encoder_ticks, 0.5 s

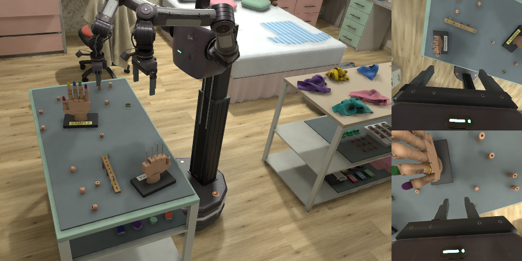R joints 121 39 -126 99 -71 20 -4, 504 -219 1049, 0 0 -100, -49 -87 0, 38. L joints 147 24 -140 80 -84 52 126, 526 246 1266, 0 0 -100, 0 -100 0, 110. Torso joints 797. Base. Camera 1194 1315 1978, -54 -60 -59, -78 61 10
3419,2490,613,3179,1246,2278,2004,38,3723,2317,456,2960,1095,2644,3479,110,797,0,0,2048

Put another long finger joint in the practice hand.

3267,2523,603,2944,1285,2242,1774,38,3724,2316,456,2960,1094,2645,3478,110,797,0,0,2048
